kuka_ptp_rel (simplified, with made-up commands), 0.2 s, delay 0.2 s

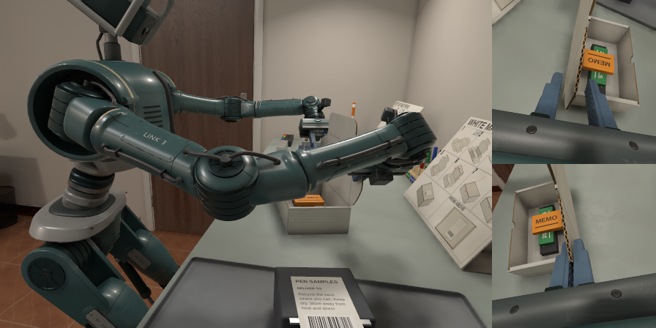R joints 70 31 -51 57 111 -85 -70, 600 -144 959, 0 81 -58, 100 -1 -1, 2. L joints 77 35 -69 57 127 -78 -75, 596 143 956, -1 -82 -57, -100 1 1, 30. Torso joints 331. Base. Camera 319 -783 1165, 4 96 -27, 100 -4 1

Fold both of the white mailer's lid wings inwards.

R: GRIP(0.3)
L: GRIP(0.4)
